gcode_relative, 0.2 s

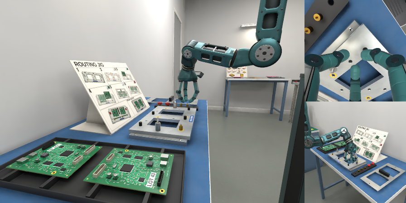R 366 -94 76, 0 2 -100, -39 92 1, 24, tips 0 -21 153, 17 10 152, -18 10 152. Base. Camera 188 687 232, 42 -88 -21, -91 -43 -2

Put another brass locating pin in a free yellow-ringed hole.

G91 G1 X7.8 Y-49.6 Z-4.3 A-0.3 B0.1 C-9.6 S24.4
